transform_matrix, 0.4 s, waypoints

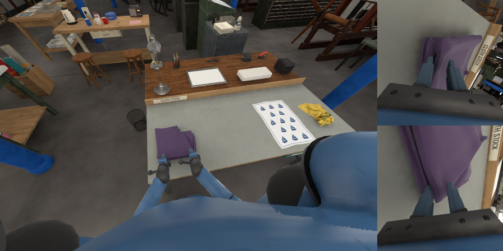R 457 -103 881, 75 0 -66, 66 1 75, 31. L 457 95 881, 76 1 -65, 65 1 76, 30. Base. Head -11 55. Camera 101 -14 1755, 56 -11 -82, -20 -98 0
right matrix: -0.008 0.657 0.754 0.457 1.000 0.009 0.003 -0.103 -0.005 0.754 -0.657 0.881; gripper: 0.031
left matrix: -0.013 0.652 0.758 0.457 1.000 0.006 0.011 0.095 0.002 0.758 -0.652 0.881; gripper: 0.030
base: 0.000 0.000 0.000
head: -0.197 0.962

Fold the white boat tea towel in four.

right matrix: -0.008 0.724 0.690 0.417 1.000 0.006 0.005 -0.109 0.000 0.690 -0.724 0.892
left matrix: -0.013 0.721 0.693 0.417 1.000 0.011 0.007 0.099 -0.003 0.693 -0.721 0.892
